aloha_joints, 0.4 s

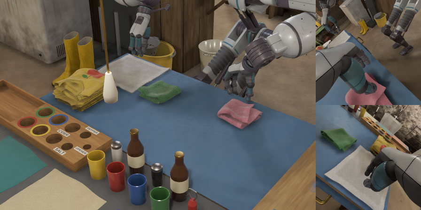R joints 119 41 -82 133 54 -83 71, 608 4 881, 0 0 -100, 94 35 1, 10, tips 21 43 153, 29 74 154, 6 73 154. L joints 57 99 -30 108 131 -77 -89, 501 517 856, -1 4 -100, 9 99 4, 67, tips 22 -13 153, 30 -101 155, 6 -101 155. Torso joints 290. Base. Camera 1669 1528 1805, -50 -67 -55, -79 62 -3
[0.993, 1.735, -0.531, 1.888, 2.286, -1.337, -1.559, 0.57, 0.022, -0.013, 0.153, 0.030, -0.101, 0.155, 0.006, -0.101, 0.155, 2.082, 0.712, -1.439, 2.313, 0.935, -1.449, 1.239, 0.08, 0.021, 0.043, 0.153, 0.029, 0.074, 0.154, 0.006, 0.073, 0.154, 0.290, 0.000, 0.000, 0.000]

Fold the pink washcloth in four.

[1.017, 1.797, -0.590, 1.854, 2.375, -1.268, -1.536, 0.47, 0.022, -0.019, 0.153, 0.030, -0.095, 0.155, 0.006, -0.095, 0.155, 2.082, 0.712, -1.439, 2.312, 0.935, -1.449, 1.239, 0.09, 0.022, 0.043, 0.153, 0.029, 0.074, 0.154, 0.006, 0.073, 0.154, 0.290, 0.000, 0.000, 0.000]
